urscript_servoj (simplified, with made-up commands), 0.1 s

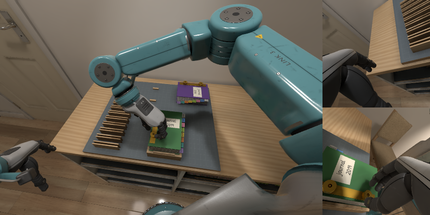R joints 109 14 -104 97 123 -103 -133, 380 -89 137, 0 1 -100, -83 -56 0, 23, tips 15 28 124, 24 66 126, 6 66 125. L joints 25 32 -12 144 27 -114 35, 411 237 101, -8 0 -100, -100 0 8, 96, tips 15 12 123, 21 -106 124, 4 -106 125. Torso joints 220. Base. Head -23 50. Camera 176 -30 508, 59 -25 -77, -39 -92 0
right: servoj([1.9103, 0.2390, -1.8078, 1.6940, 2.1520, -1.7915, -2.3131])
right: rq_move(193)
right: set_thumb([0.015, 0.028, 0.124])
right: set_index([0.024, 0.066, 0.126])
right: set_middle([0.006, 0.066, 0.125])
left: servoj([0.4354, 0.5507, -0.2070, 2.5123, 0.4702, -1.9842, 0.6109])
left: rq_move(0)
left: set_thumb([0.015, 0.012, 0.123])
left: set_index([0.021, -0.106, 0.124])
left: set_middle([0.004, -0.106, 0.125])
set_torso([0.220])
set_base([0.000, 0.000, 0.0000])
set_head([-0.4050, 0.8799])

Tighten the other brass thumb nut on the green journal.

right: servoj([1.9070, 0.2385, -1.8089, 1.6911, 2.1490, -1.7909, -2.3126])
right: set_thumb([0.014, 0.028, 0.124])
set_base([0.000, 0.000, -0.0004])
set_head([-0.4035, 0.8803])
